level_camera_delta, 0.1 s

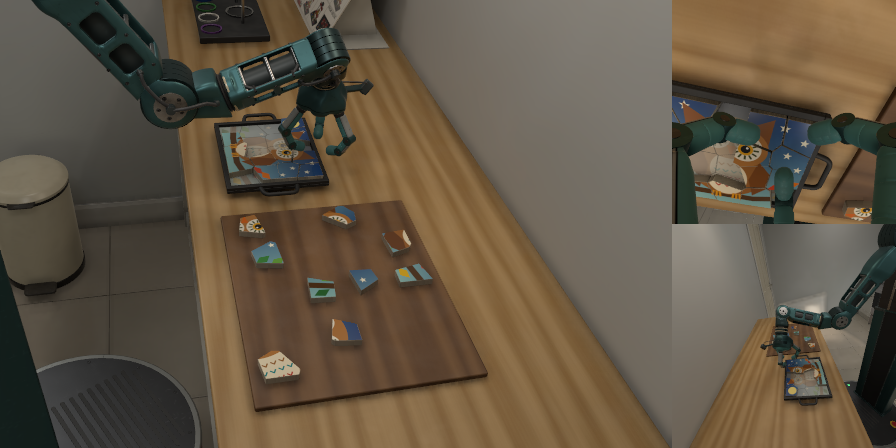R 14 748 1156, -5 100 0, -7 0 -100, 48, tips 0 -32 136, 28 16 136, -28 16 136. Base. Camera 809, 4 63 78, 100 -7 0

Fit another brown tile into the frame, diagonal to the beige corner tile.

R517500448498549498500t500500500i500500500m500500500 B500500500
